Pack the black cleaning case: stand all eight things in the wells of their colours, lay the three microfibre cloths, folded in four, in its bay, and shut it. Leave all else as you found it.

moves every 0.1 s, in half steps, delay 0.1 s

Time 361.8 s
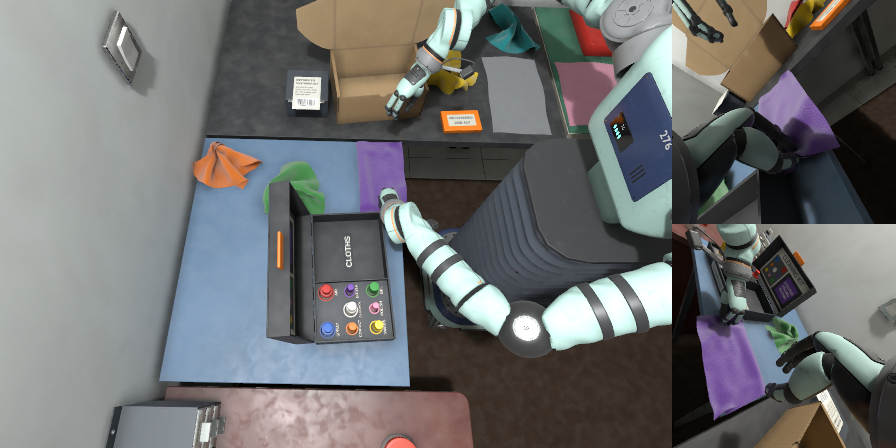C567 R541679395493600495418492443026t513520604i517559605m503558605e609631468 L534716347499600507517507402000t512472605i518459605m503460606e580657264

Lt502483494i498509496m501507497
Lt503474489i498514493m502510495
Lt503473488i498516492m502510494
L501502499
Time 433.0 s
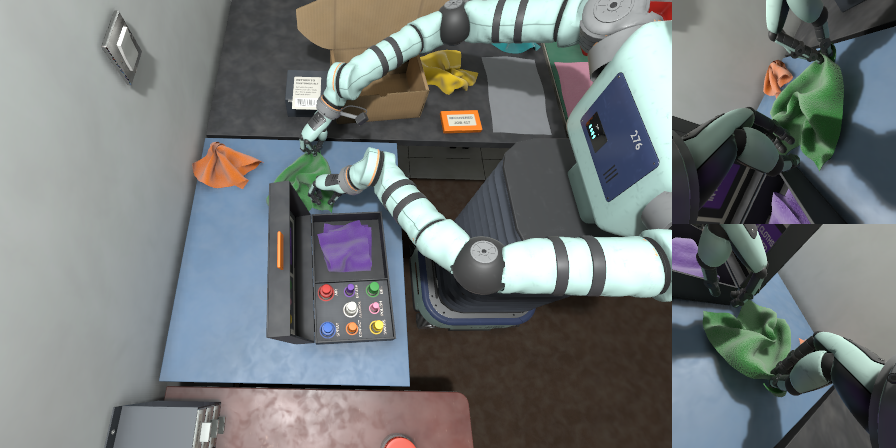C567 R487704383499600491416494446000t512530605i518539605m505541604e570650435 L495705349491599486596505473014t512473604i519446607m502447606e559640287

R531474516503506503500 L520482497504512498500
R531474516503506503500 L521480495506514497500t500502500m500496500
R533476515504506501500 L520482494506516497500t500500501i499501499m500499499
R533478515504506501500 L520484494506516497500
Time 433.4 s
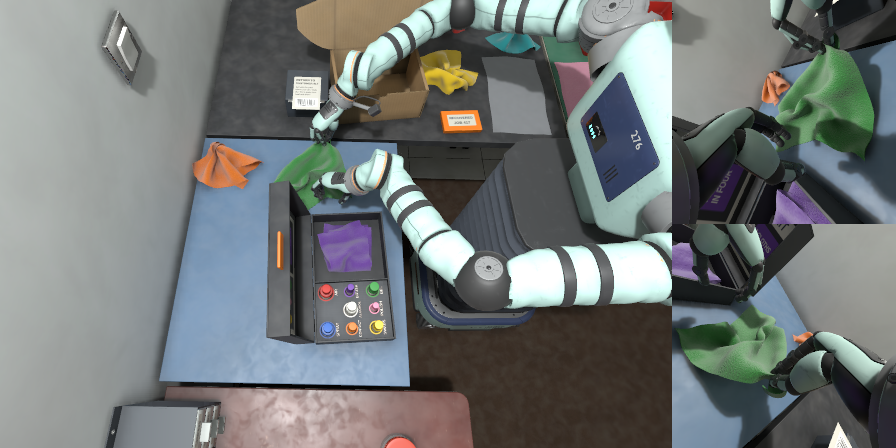C567 R494697388496600495413494451000t512530605i518539605m505541604e574646444 L499700348491599491593505463037t512486604i518436606m503436606e558638280

R533478515503506500500 L521488495506516497500
R537480513504506498500 L521490495506518497500
R540484510503506497500 L520494494504520496500
R538486509501508496500 L520496497504520496500
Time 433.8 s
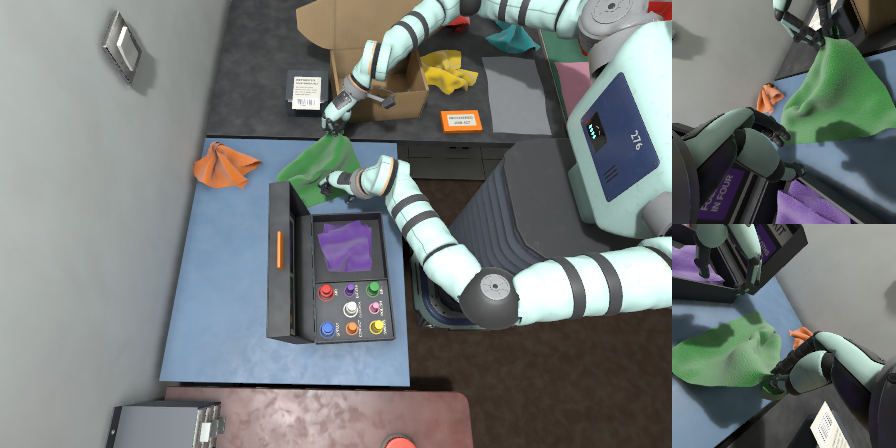C567 R502692391496600498411495455000t512530605i518539605m505541604e579643451 L503697348492600496587505451036t512485605i518437605m503437605e558636273

R538486509501508496500 L520498497506520497500
R541486509500508497500 L520500494506520497500e501488479
R543486508501508499500 L517500494504520496500e500486483
R541488509503506497500 L515498495503518497500
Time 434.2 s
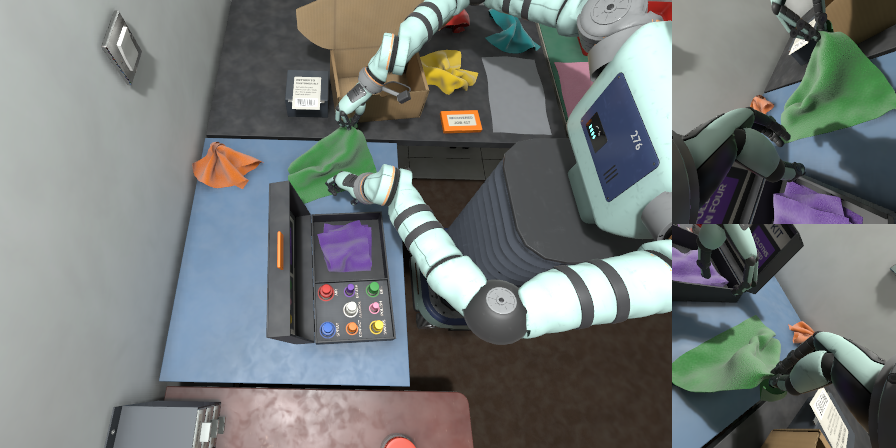C567 R510689394497600499408497461000t512530605i518540605m505541604e583640457 L507697347494600501578505438036t512485605i518437605m503437605e559635268

R534488508501506496500 L514498497503514497500
R530490506501506496500 L513500495503510497500
R521494504500504497500 L508500497501508499500
R513496501 L507500498
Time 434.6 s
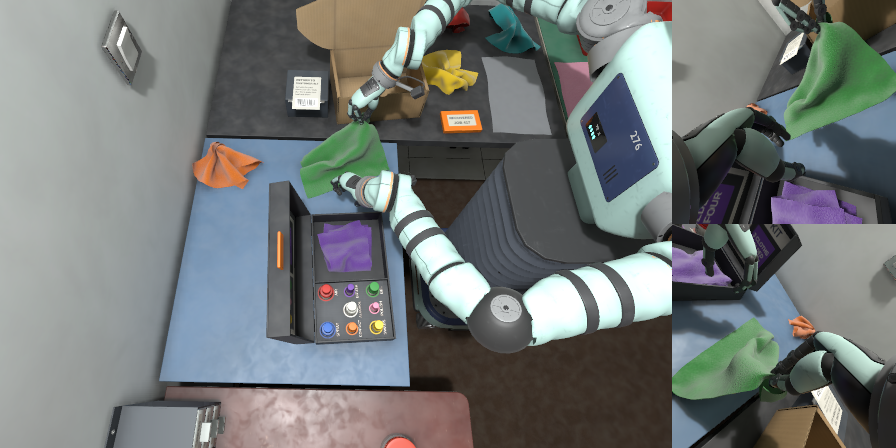C567 R518687396500600500406500465000t512530605i518540605m505541604e587637461 L510696347496600503572505431036t512485605i518437605m503437605e559634265

R508498500
hold
L501502499
hold
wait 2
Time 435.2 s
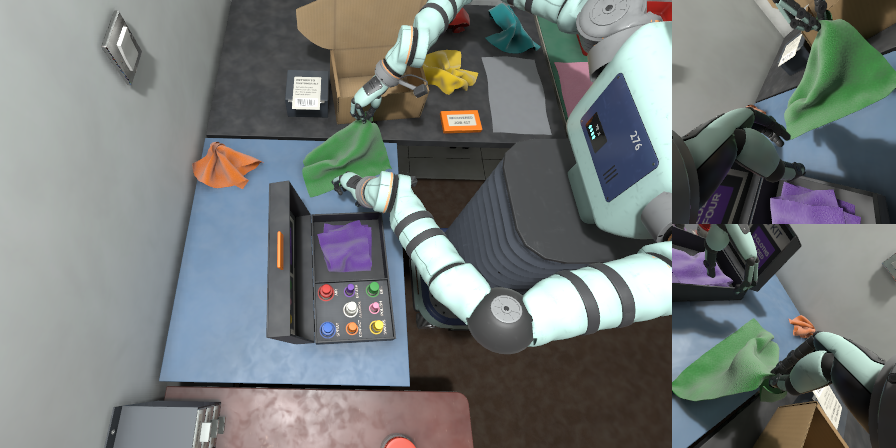C567 R519686396500600500406500465000t512530605i517540605m505541604e588636462 L510696347496600503571505430036t512485605i518437605m503437605e559634265

hold
L509502503501498501500t500498499
L517502508501496501500t501491499i500504500m500502500
L530504518501492501500t500497499i500502500
L542506529501486501500t500494499i500503500
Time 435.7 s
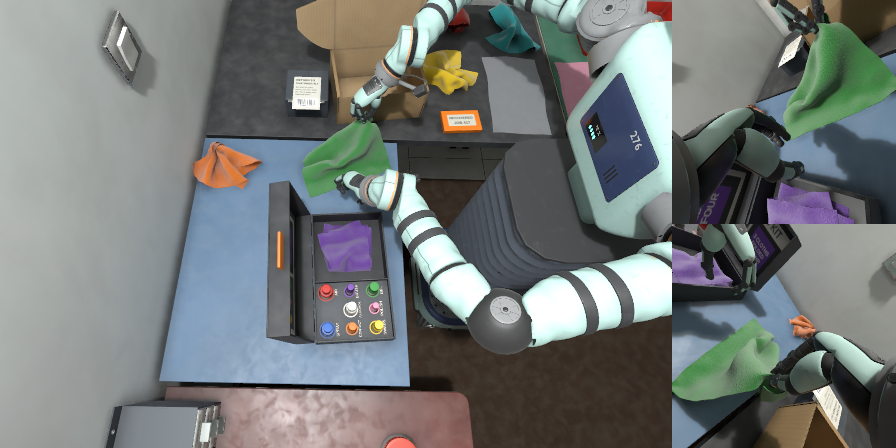C567 R519686396500600500406500465000t512530605i518540605m505541604e588636462 L511696348495600503572506431033t513483604i518437605m503437605e560634265

R501502499501502501500 L552508536503484503500t501487497i500509498m500505499
L557508538503482503500t500502500i500500501m500501500
R501500499500500500500 L558508541503480503500t500505501i500498501
L556508543503478503500i500495501
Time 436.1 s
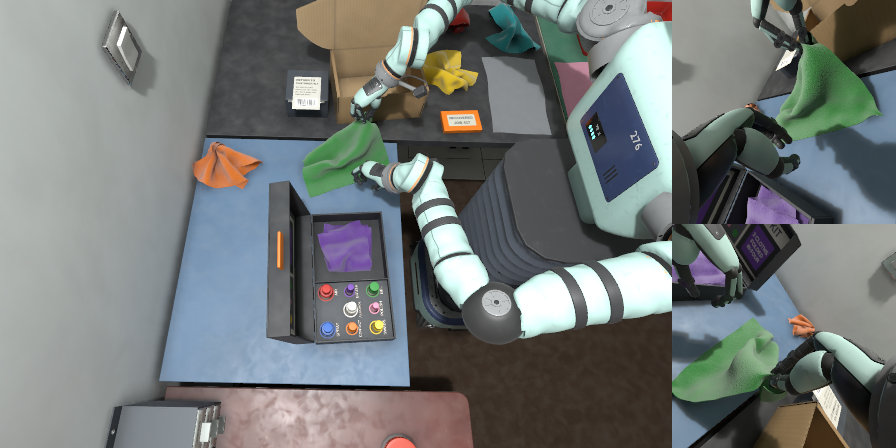C567 R519686396500600500406500466000t512531605i518540605m505541604e588637461 L522698356493600505580508440019t513474603i518444604m503441604e560640268

L549512544502476504500
L541518547500474503500
L529520550500470500500e509526575
L524522553500468500500e515524580
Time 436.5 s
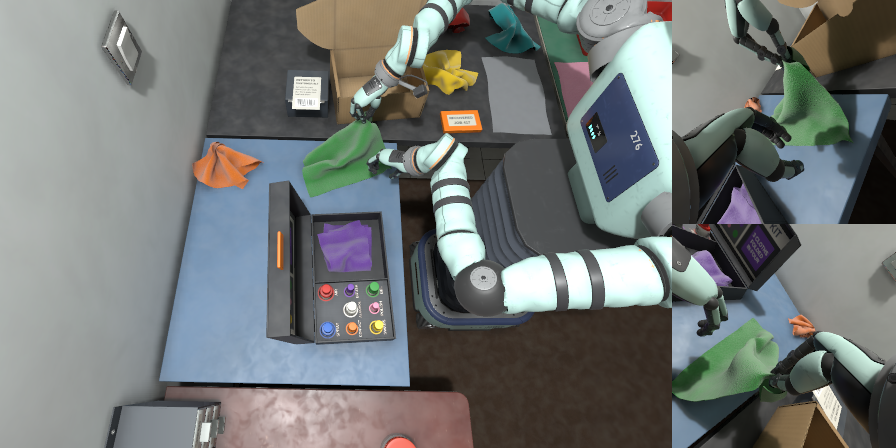C567 R519686396500600500406500466000t512531605i518540605m505541604e588637461 L532700366491599504589510456030t513482604i518439605m503440605e561648280

L524524553501468501500e520528583
L521524550501468501500
L517524543499472501500
L513524532499480501500
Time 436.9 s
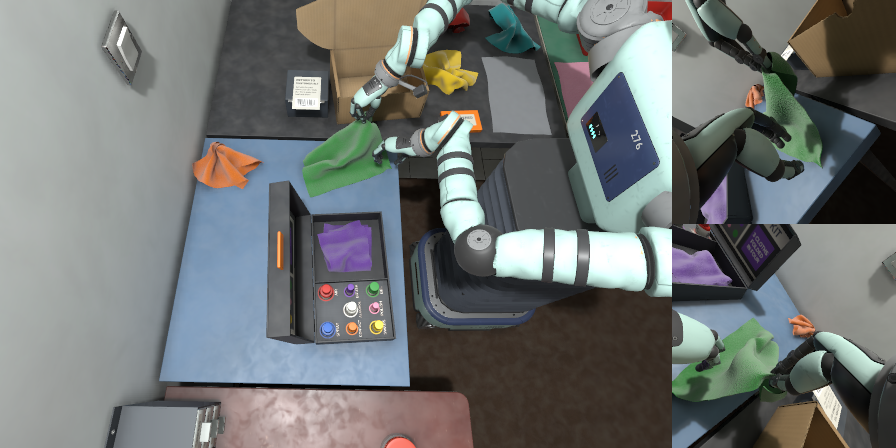C567 R519686396500600500406500466000t512531605i518540605m505541604e588637461 L537706379490599502598510483030t513482604i518439605m503440605e565654298

L507524518501490501500
L500522506501496501500
L496522502e500494511
L496522502e497488511
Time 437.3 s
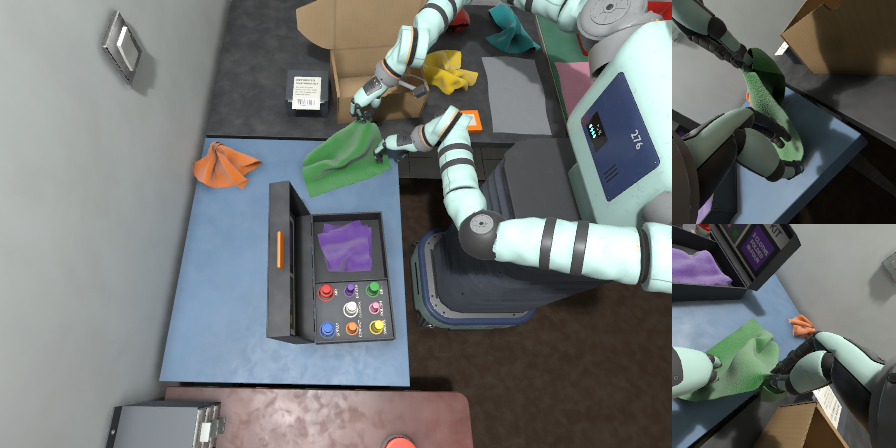C567 R519686396500600500406500466000t512531605i518540605m505541604e588637461 L537711383489599501599511490030t513482604i518439605m503440605e569657306

L499518501e497488509
L500516500e497490506
L500512497
L500508497
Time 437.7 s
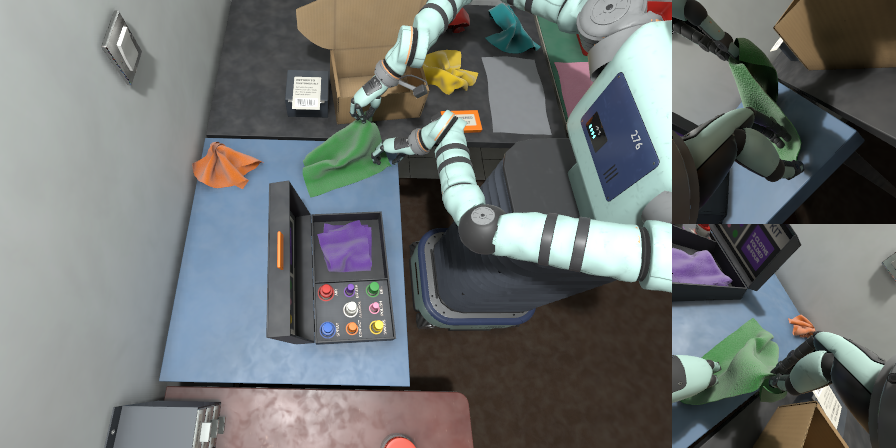C567 R519686396500600500406500466000t512531605i518540605m505541604e588637461 L536715384489599501599511490030t513482604i518439605m503440605e569655308

L501506499
L501504499
hold
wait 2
L500504497498500496500
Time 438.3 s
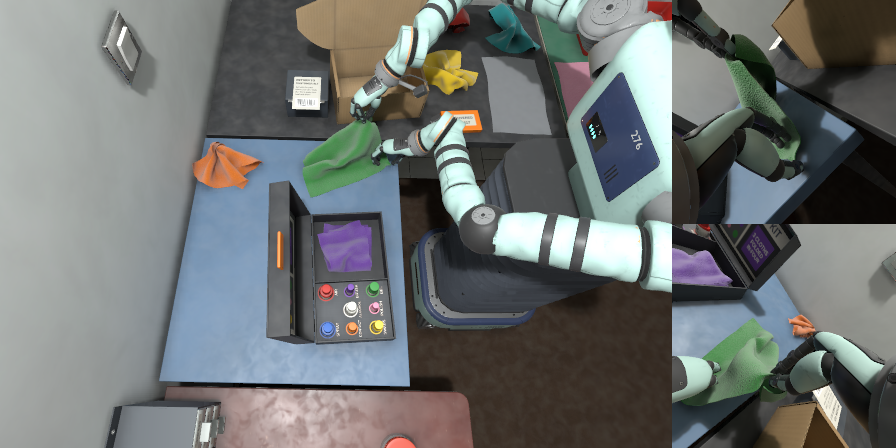C567 R519686396500600500406500466000t512531605i518540605m505541604e588637461 L536715384489599501599511490030t513482604i518439605m503440605e569655308

L499506499500500492500
L497506500500500492500
L499506499500500492500
hold
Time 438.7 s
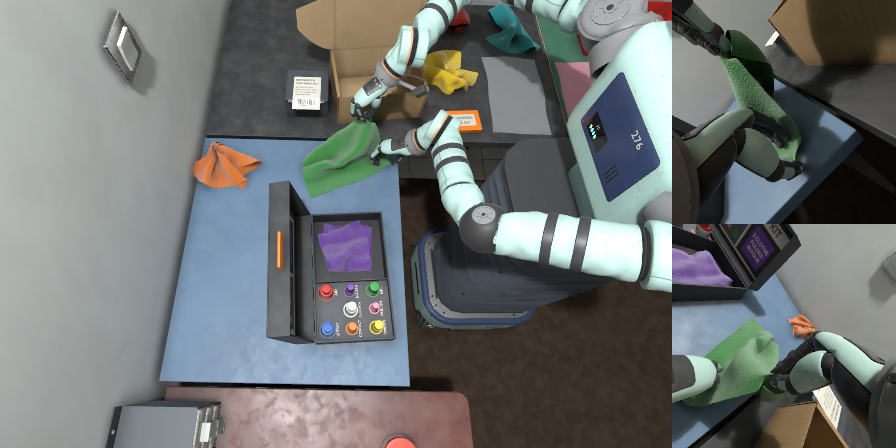C567 R519686396500600500406500466000t512531605i518540605m505541604e588637461 L536716384494600500599506490031t512483604i518439605m503440605e569655309

hold
L499504499t500497500i500503500m500502500
Lt500495500i500505500m500504500
L499504499
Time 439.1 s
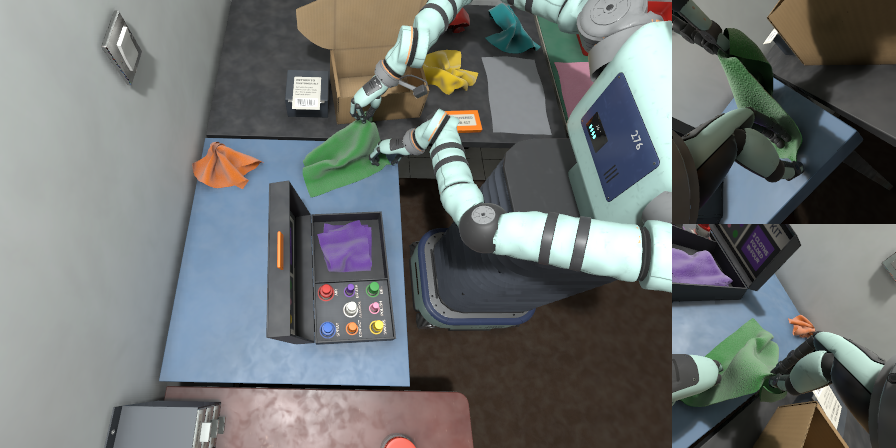C567 R519686396500600500406500466000t512531605i518540605m505541604e588637461 L536716384497600501599503490030t512483604i518440605m503440605e569655309

Li500505500m500504501
L499504499t501495500i500505500m500504501
L499504499t501495500i500505500m500504500
L499504499t501495500i500505500m500506500
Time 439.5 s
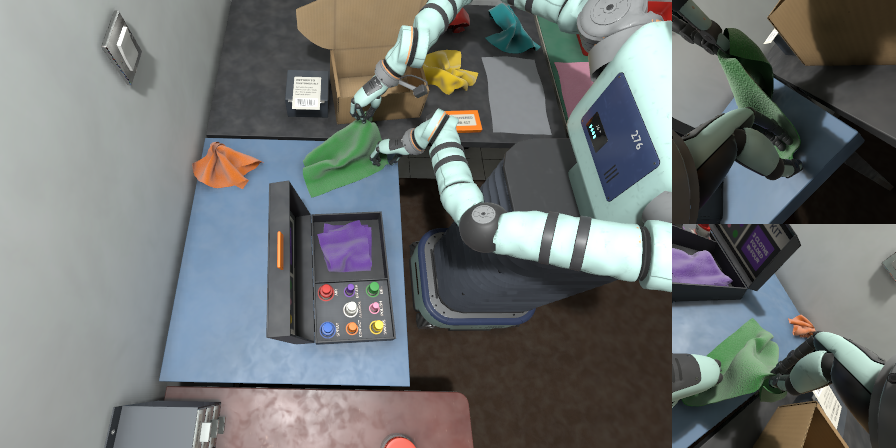C567 R519686396500600500406500466000t512531605i518540605m505541604e588637461 L535716384497600501599503490021t512479605i518446605m503445606e569655309

L499504499t500494500i500505500m500506500
Lt500494500i500505500m500505500
L499504499t500494500i500506500m500506500
Lt500493500i500506500m500506500
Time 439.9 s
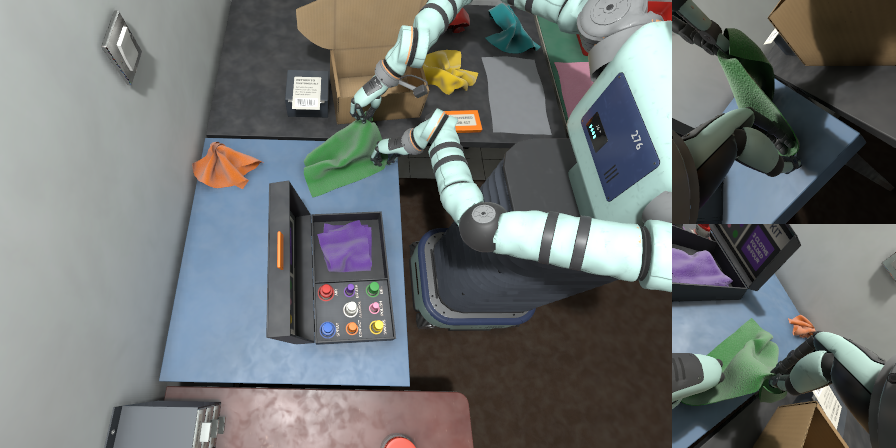C567 R519686396500600500406500466000t512531605i518540605m505541604e588637461 L535716384497600501599503490011t512476605i518452606m503451606e569654309

Lt500493500i500506500m500506500
L500506497t500492499i500506498m500506499
Lt500491499i500506498m500506499
L500506497t500490499m500505500
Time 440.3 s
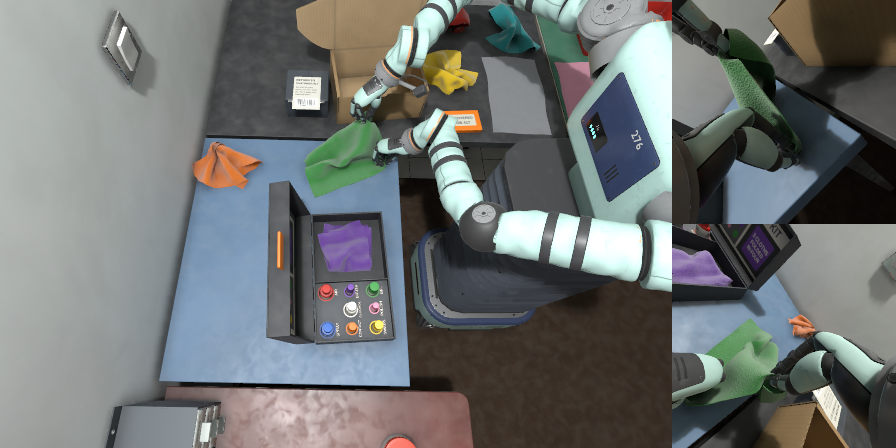C567 R519686396500600500406500466000t512531605i518540605m505541604e588637461 L534716384497600501599503490001t512472606i518459605m503458606e569654309

Lt501491498i500503499m501502499
Lt502480493i498510496m501506497
Lt503471488i497515493m501510495
Lt503468486i498517491m501511494
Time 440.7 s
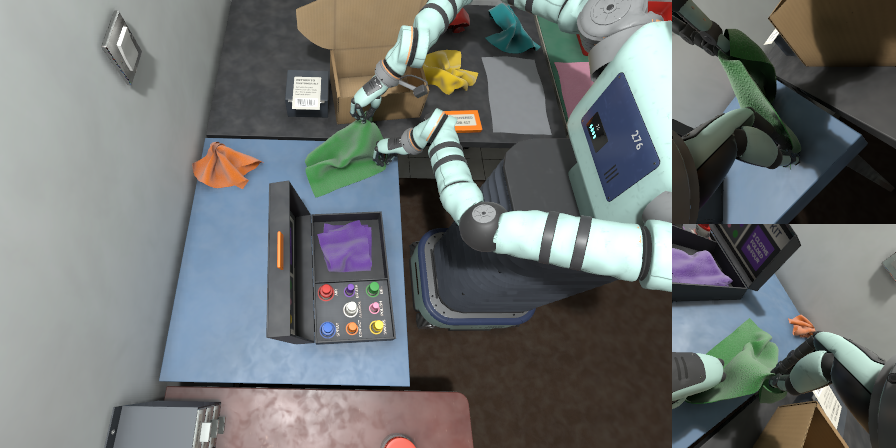C567 R519686396500600500406500466000t512531605i518540605m505541604e588637461 L534716384497600501599504490000t512470606i516460605m503459606e569654309

hold
hold
hold
Lt503470486
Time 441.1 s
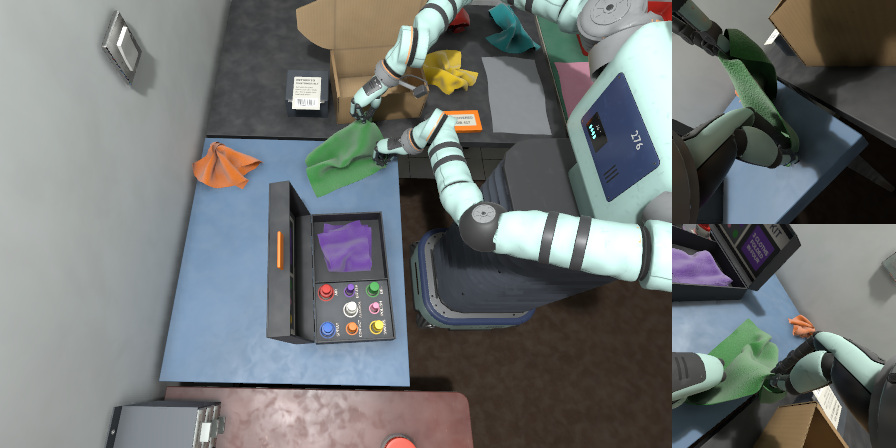C567 R519686396500600500406500466000t512531605i518540605m505541604e588637461 L534716384496600501599504490000t513469606i518461604m504459606e569654309

hold
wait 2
L503504497e497490503
R501498499 L501502496500502500500e493484502
R501496499 L503498494500504500500
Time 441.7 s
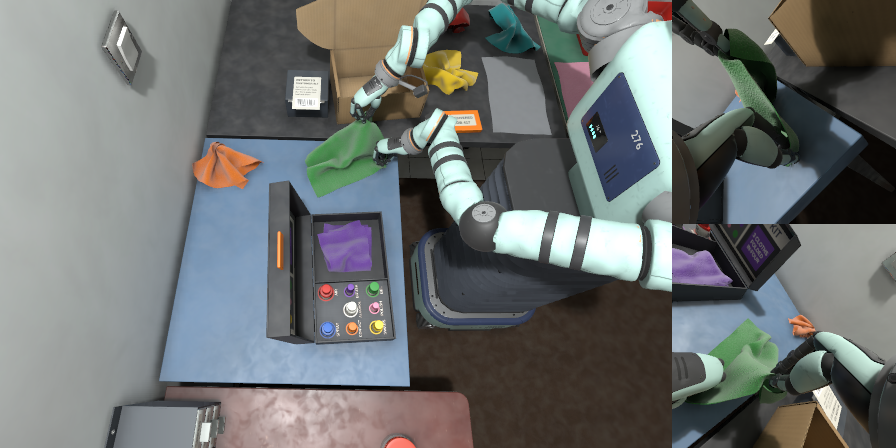C567 R519686396500600500406500466000t512531605i518540605m505541604e588637461 L534716384496600501599504490000t513469606i518461604m504459606e569653309

R501494499 L503494491500506500500
R503492500 L501490490500508500500
R504490498 L504486487500510500500
R506490500500498500500 L502482480499512499500
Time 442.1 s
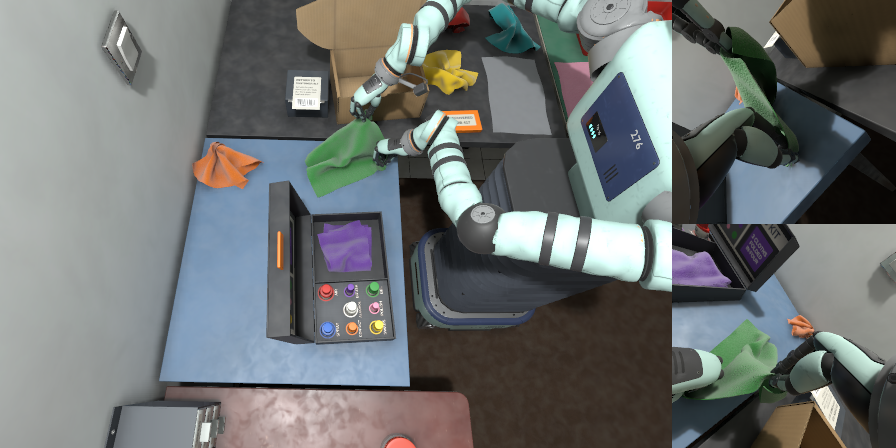C567 R518685396500600500406500466000t512531605i518540605m505541604e588636461 L534714383496600501599504485000t513469606i518461604m504459606e567652307

R507490501500496500500 L501480476499514499500
R508490500500496500500 L501476470500518497500
R511490500500494500500 L501472467500520497500
R511490500500494500500 L499468463499520499500
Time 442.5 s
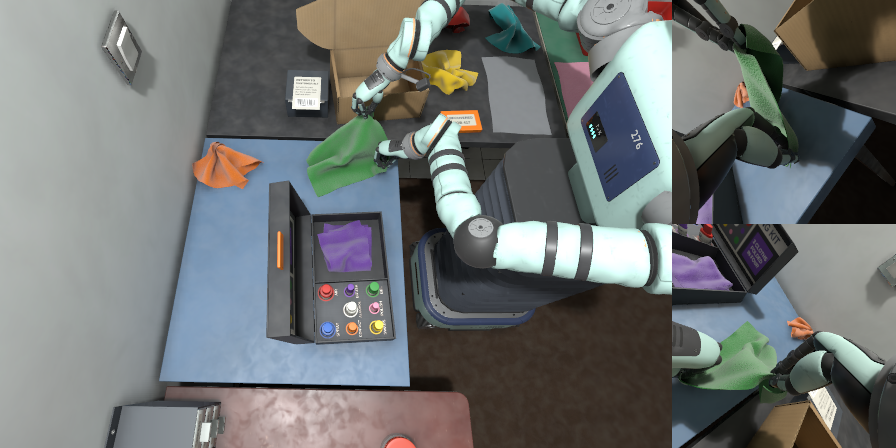C567 R519682397500600500407500464000t512531605i518540605m505541604e589634462 L534709378497600500596503474000t512469606i518461604m504459606e563649298

R513492501501494499500 L499468463499522499500
R514492500501494499500 L499466466500522497500e483464451
R516492498500494500500 L498464468500520497500
R514490497 L498464470500518497500
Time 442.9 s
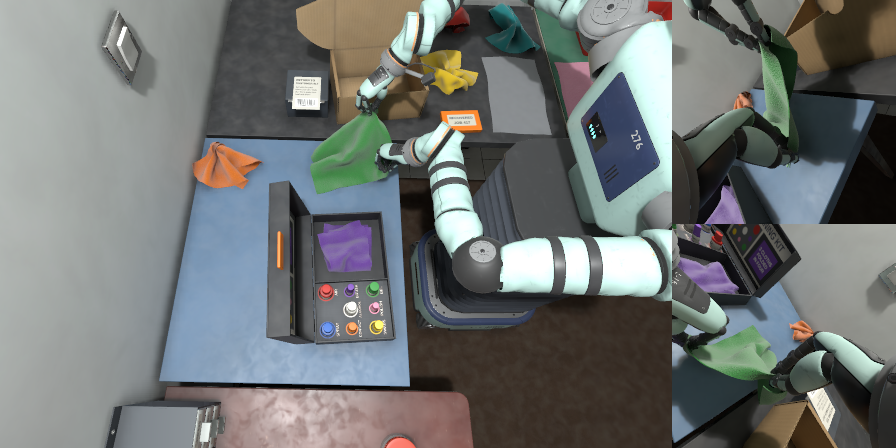C567 R522680397500600500409500460000t512531605i518540605m505541604e590632464 L534703371498600500592502460000t512469606i518461604m504459606e559642287

R514488497500496500500 L499462475500514497500
R516484498 L502462477499510499500
R517480500 L504460482499506499500
R518478498 L505456486
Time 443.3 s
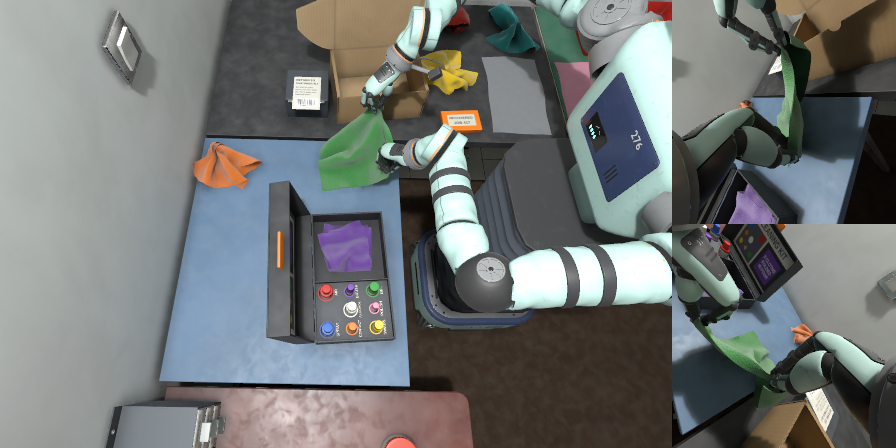C567 R524678397500600500410500456000t512531605i518540605m505541604e592629465 L534694365499600500586501449000t512469606i518461604m504459606e558636279

R517476497 L505456489
R517474497 L504456487
R516476498 L505456486
R517476497 L505454489
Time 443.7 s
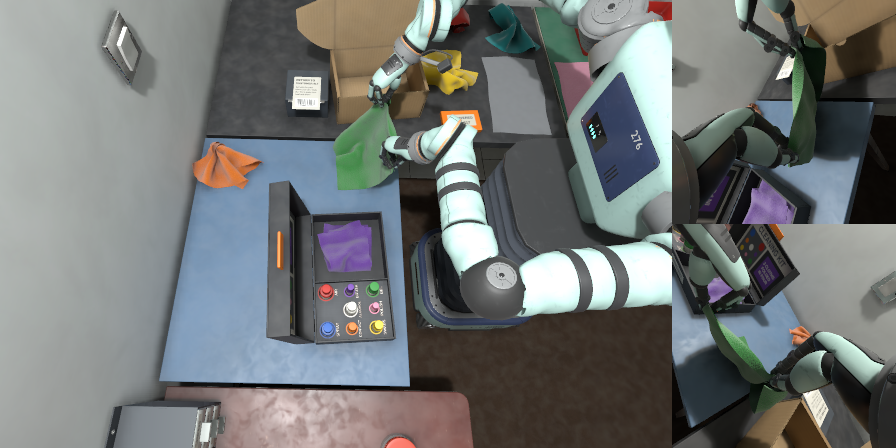C567 R528671397500600500410500456000t512531605i518540605m505541604e594625467 L534683362500600500585500447000t512469606i518461604m504459606e557629275

R517476497 L507456490
R517476497 L505456489
R518476495 L504454490
R518476495 L504454490
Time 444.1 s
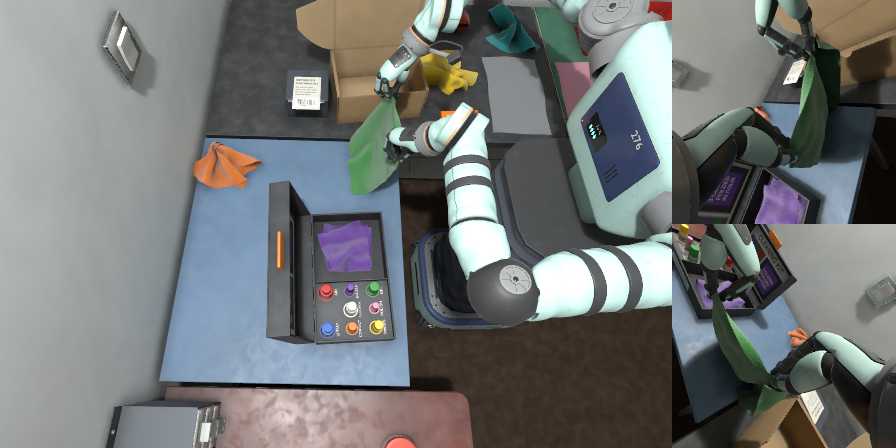C567 R532666397500600500410500456000t512531605i518540605m505541604e595622468 L535672360500600500585500448000t512469606i518461604m504459606e557622273

R517476497 L504456490
R515480495 L505460491
R513484495 L504466493
R510488496 L503478494
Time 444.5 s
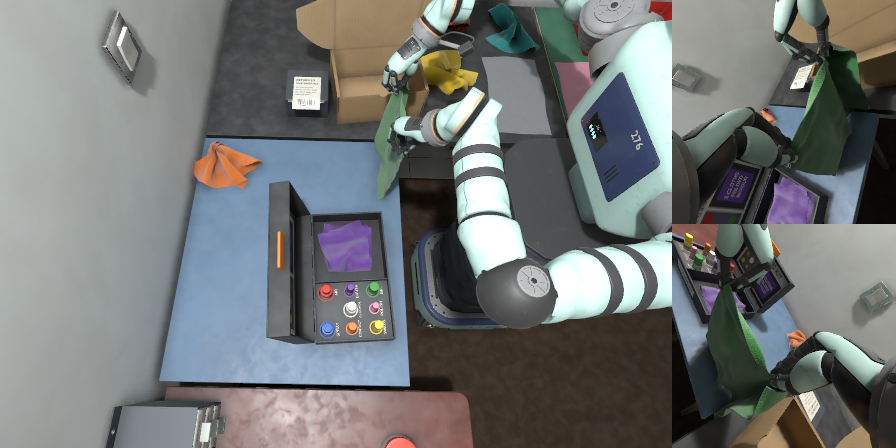C567 R535661396500600500410500456000t512531605i518540605m505541604e597618469 L536663359500600500585500448000t512469606i518461604m504459606e557615271

R506494497 L504488496
R504498498
L501500496
hold
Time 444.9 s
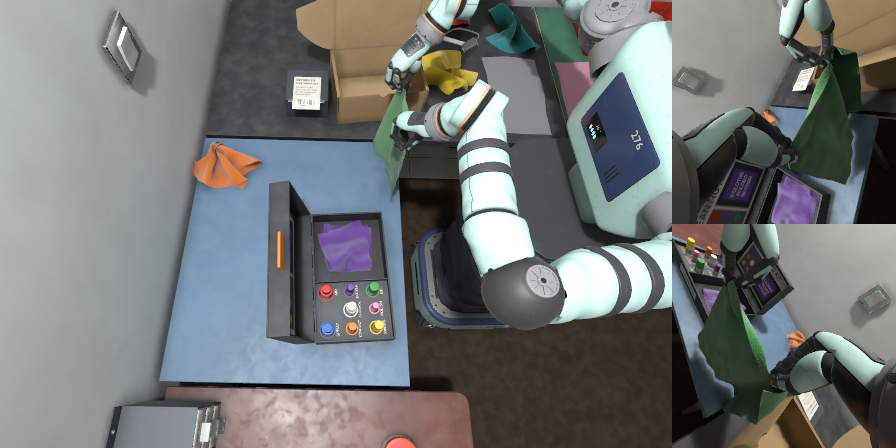C567 R536659396500600500410500456000t512531605i518540605m505541604e597617469 L536659358500600500585500448000t512469606i518461604m504459606e557612271

hold
hold
hold
hold
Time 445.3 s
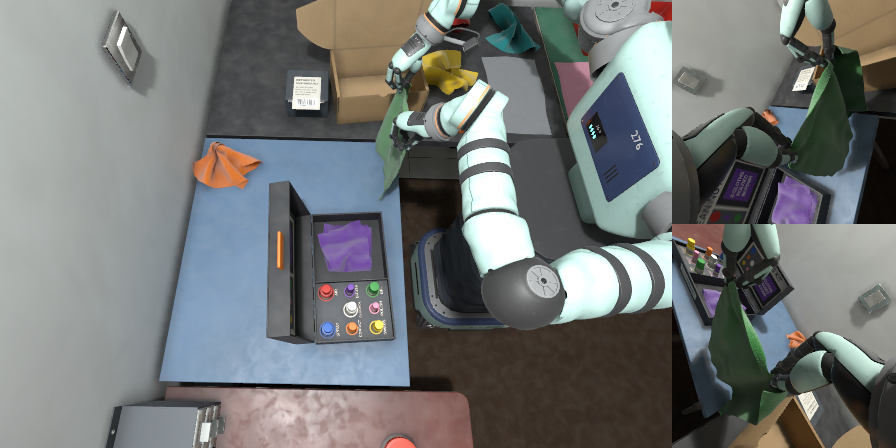C567 R536658396500600500410500456000t512531605i518540605m505541604e597617469 L536659358500600500585500448000t512469606i518461604m504459606e557612270

hold
R501502499
hold
hold
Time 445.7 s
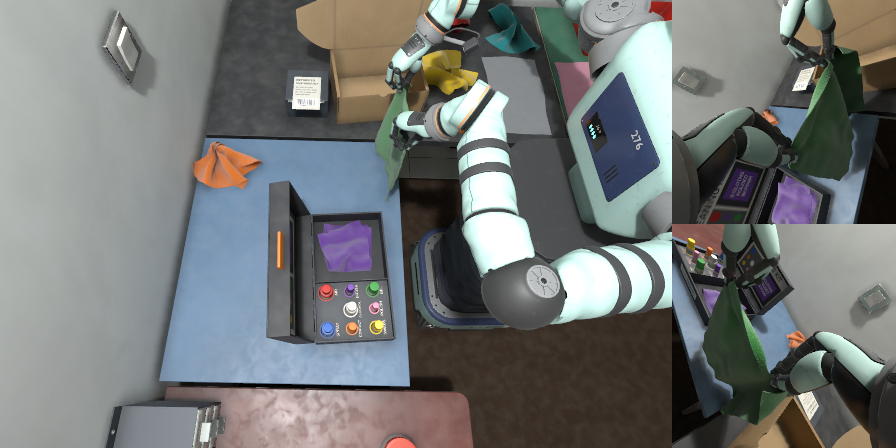C567 R536658396500600500410500456000t512531605i518540605m505541604e597617469 L536659358500600500585500448000t512469606i518461604m504459606e557612270

hold
hold
hold
hold
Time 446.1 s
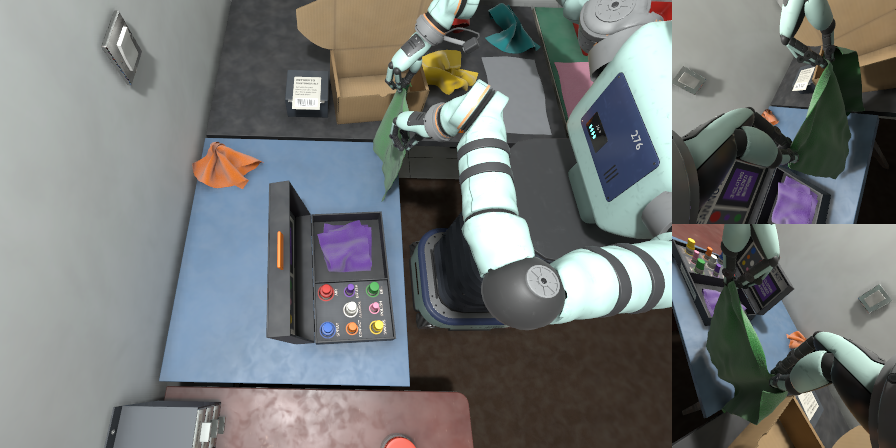C567 R536658396500600500410500456000t512531605i518540605m505541604e597617469 L536659358500600500585500448000t512469606i518461604m504459606e557612270

hold
hold
hold
hold
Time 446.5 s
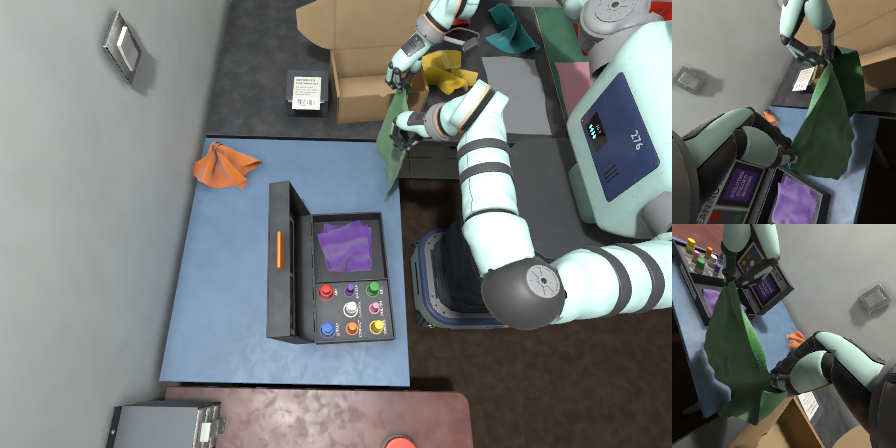C567 R536658396500600500410500456000t512531605i518540605m505541604e597617469 L536659358500600500585500448000t512469606i518461604m504459606e557612270

hold
hold
hold
hold
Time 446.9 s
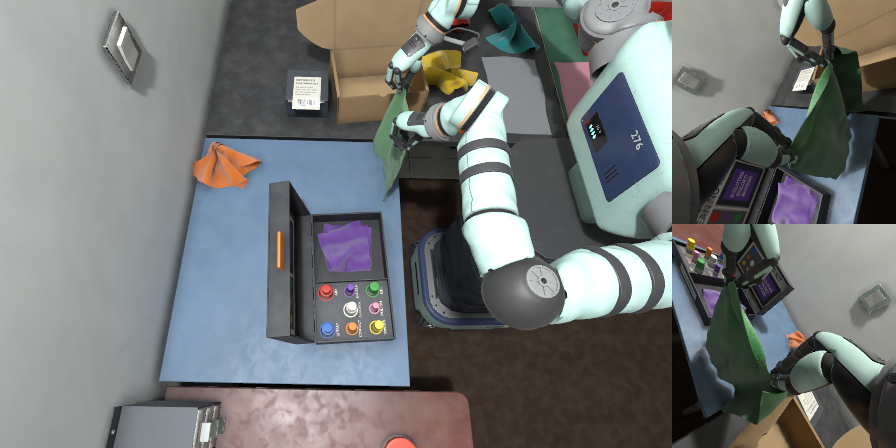C567 R536658396500600500410500456000t512531605i518540605m505541604e597617469 L536659358500600500585500448000t512469606i518461604m504459606e557612270

hold
hold
hold
hold
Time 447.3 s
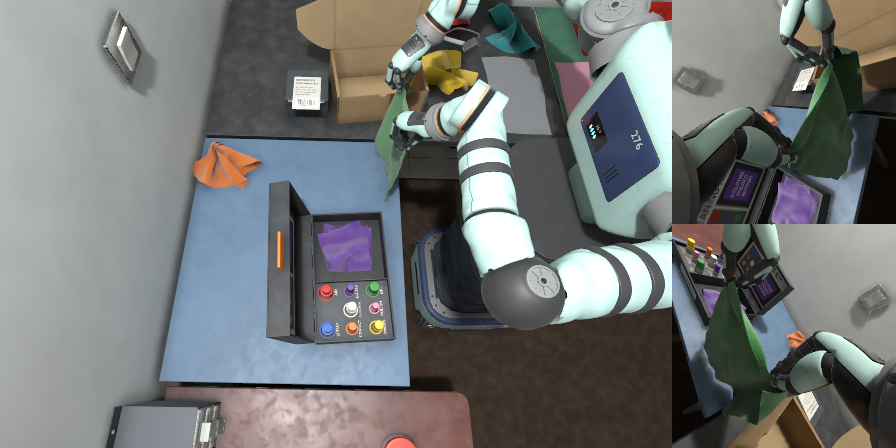C567 R536658396500600500410500456000t512531605i518540605m505541604e597617469 L536659358500600500585500448000t512469606i518461604m504459606e557612270

hold
hold
hold
hold
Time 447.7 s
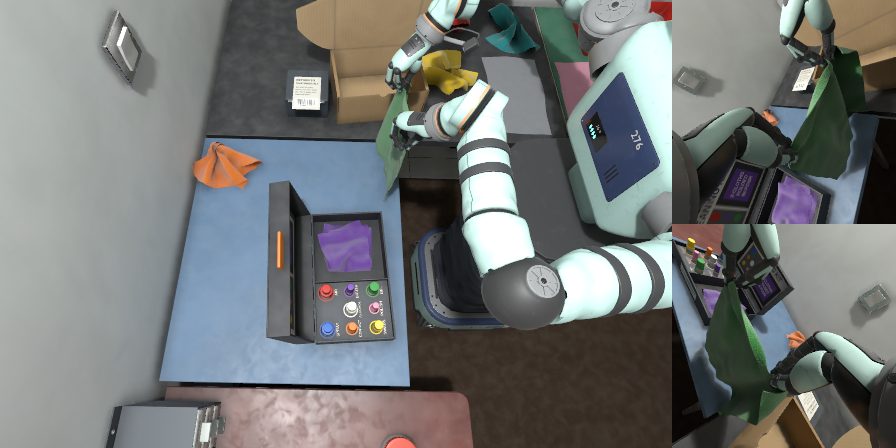C567 R536658396500600500410500456000t512531605i518540605m505541604e597617469 L536659358500600500585500448000t512469606i518461604m504459606e557612270

hold
hold
hold
hold
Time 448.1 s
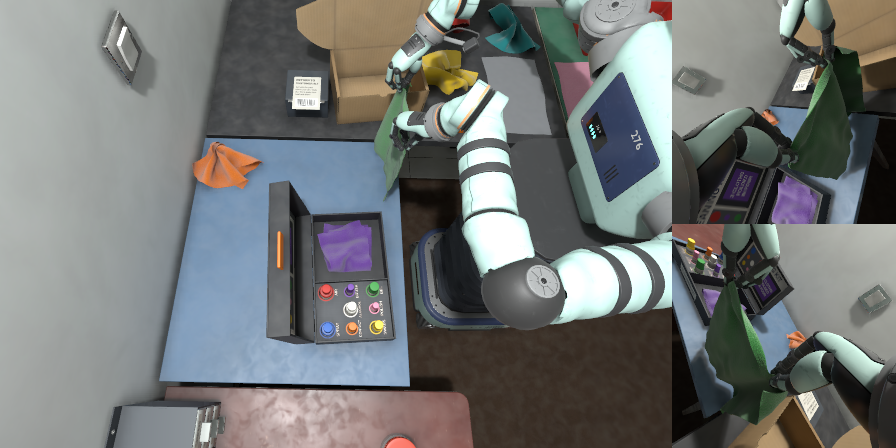C567 R536658396500600500410500456000t512531605i518540605m505541604e597617469 L536659358500600500585500448000t512469606i518461604m504459606e557612270

hold
hold
hold
hold
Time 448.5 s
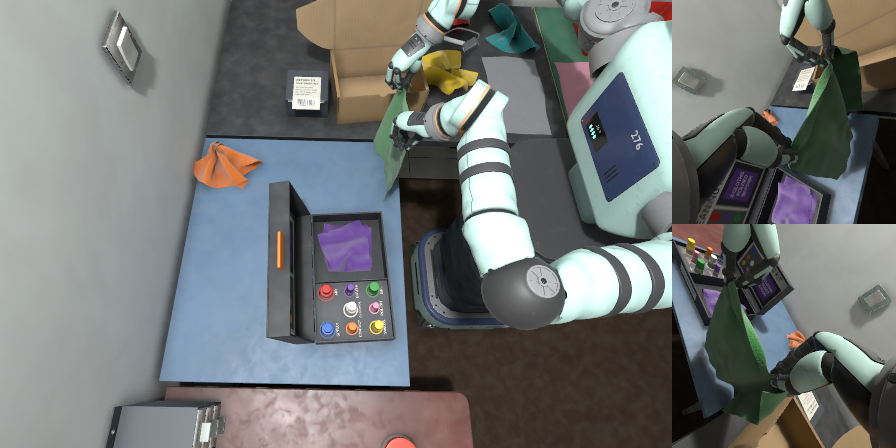C567 R536658396500600500410500456000t512531605i518540605m505541604e597617469 L536659358500600500585500448000t512469606i518461604m504459606e557612270

hold
hold
hold
hold
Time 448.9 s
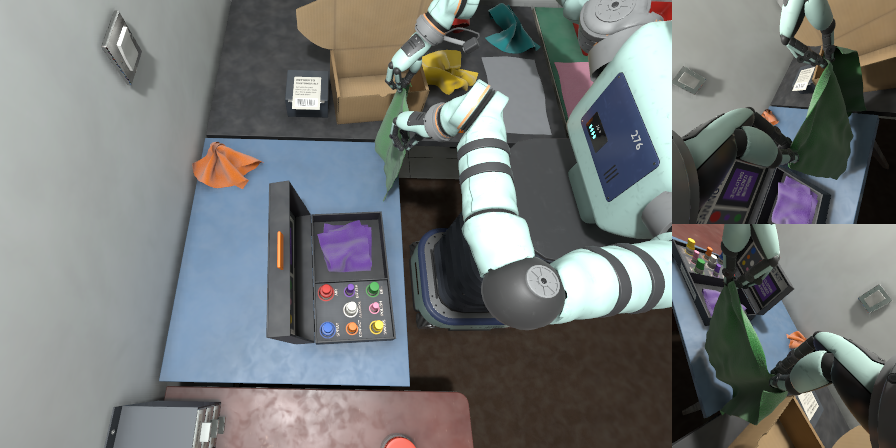C567 R536658396500600500410500456000t512531605i518540605m505541604e597617469 L536659358500600500585500448000t512469606i518461604m504459606e557612270

hold
hold
hold
R501502501500508500500t503524490i498485492m499495497
R502502504500518500500t502519493i498488494m499496498
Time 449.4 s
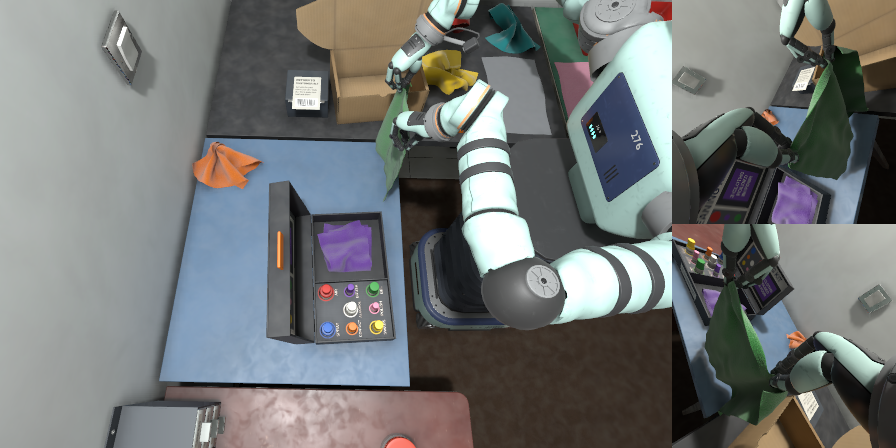C567 R536658396500600500410500456000t512531605i518540605m505541604e597617469 L536659358500600500585500448000t512469606i518461604m504459606e557612270

R502502507501520501500t502515495i499490496m499497499
R503502506501520501500t501512496i498492496m499498499
R503500506500522500500t500510497i497493497
R503500506500520500500t499509497i496494497m500499499
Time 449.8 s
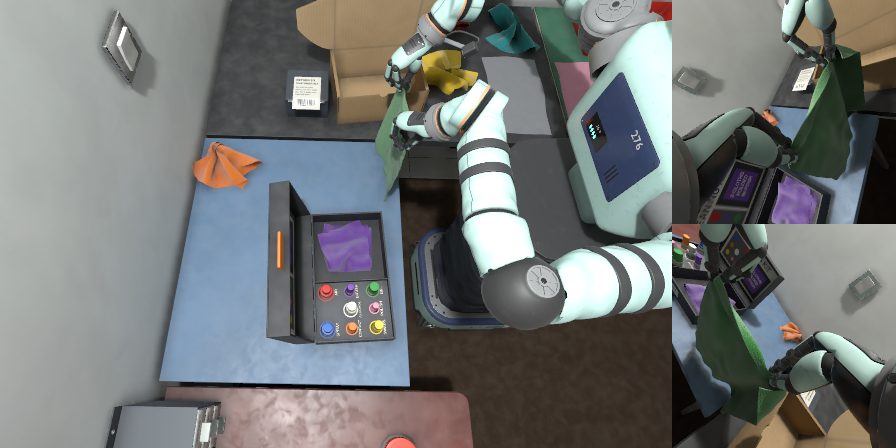C567 R536659397500600500405500470000t514530605i521540605m504541605e597616468 L536659358500600500585500448000t512469606i518461604m504459606e557612270

Rt500508498i499493498m500499500
Rt500507498
R500502500500502500500i499494498
Rt499506498m500499500
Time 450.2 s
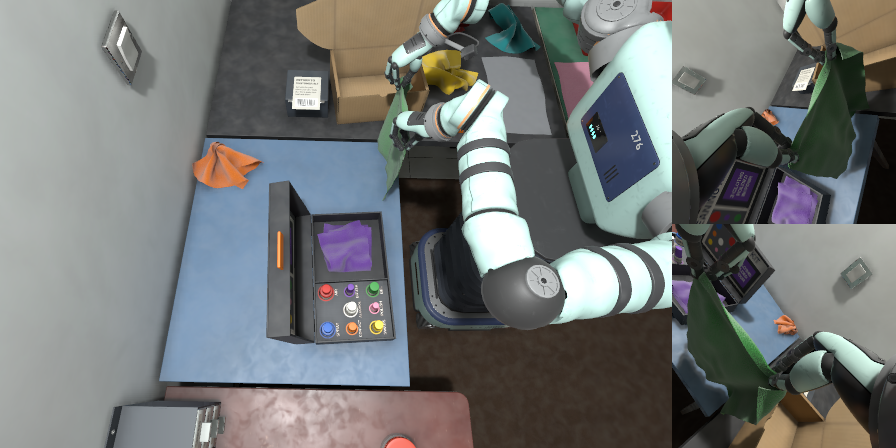C567 R536658398500600500402500478000t514531605i519542606m503541605e596616468 L536659358500600500585500448000t512468606i518461604m504459606e557612270

Ri499494498
hold
hold
Rt499506499
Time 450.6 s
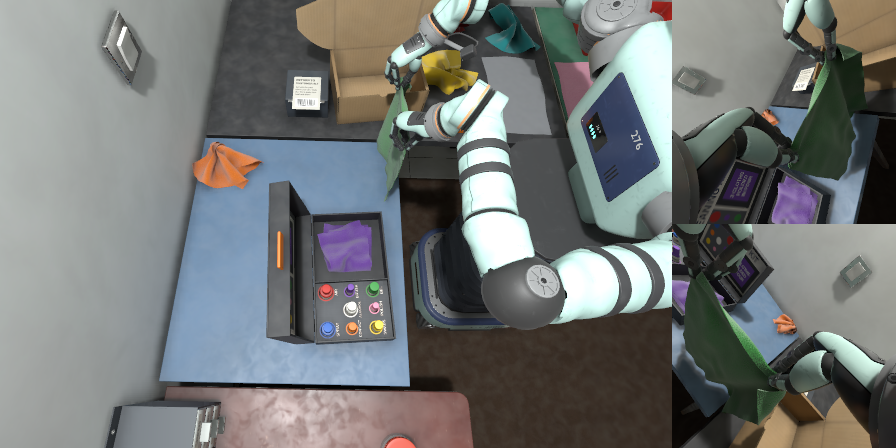C567 R536659398500600499402500480000t514530605i518542605m503541605e596616468 L536659358500600500585500448000t512469606i518461604m504459606e557612270

hold
Rm500500499 L503502494
L503502491
R503500500 L503502489
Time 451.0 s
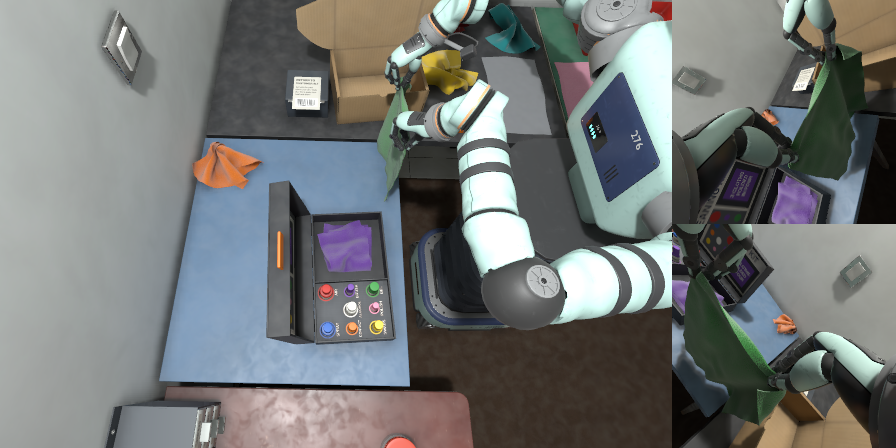C567 R536659398500600499402500480000t514530606i519542606m503541605e596616468 L536659358500600500585500448000t512468606i518461604m504459606e557612270

Rm500499500 L501502487
R501502501 L501502487
L501502487
L501502487
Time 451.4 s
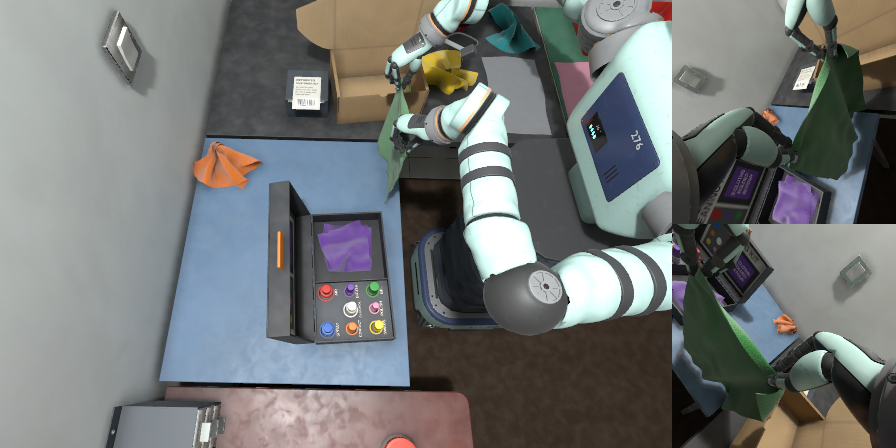C567 R536658398500600499402500479000t516530606i519542606m503542605e596616468 L536659356500600500585500448000t512468605i518460605m504459606e558612269

R503500503 L503502486
L503502486
R502502504 L501502484
L501502487
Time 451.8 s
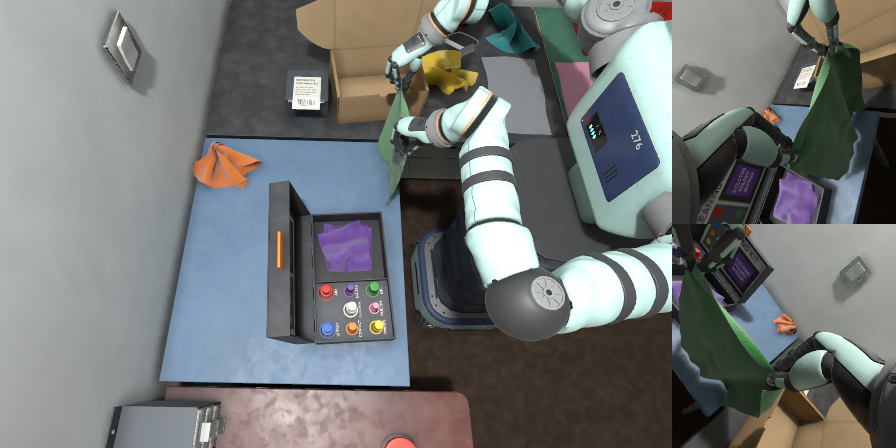C567 R536658398500600499402500479000t517530606i519543606m503542605e596616468 L536659354500600500585500448000t513468605i518460605m504459606e558612267

L501502487
L501502487
R501500501 L503502489
L503502491
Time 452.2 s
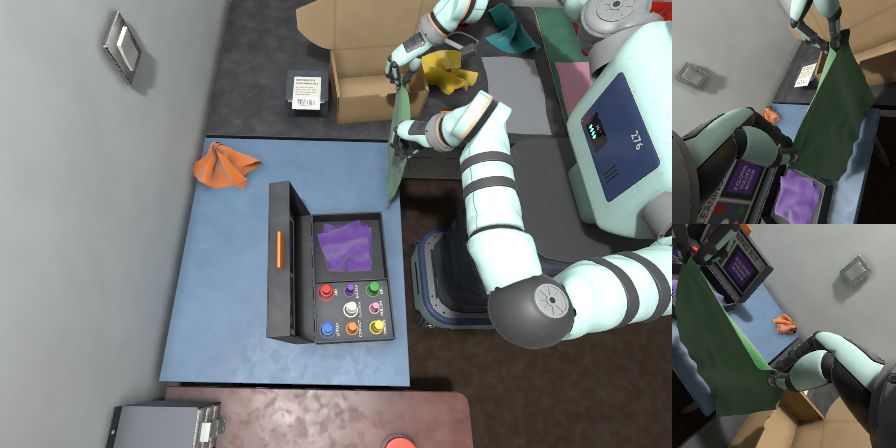C567 R536659398500600499402500479000t515531606i519542605m503541605e597616468 L536659353500600500585500448000t513468605i518460605m504459606e558612265

hold
R501502501 L503502494
hold
hold
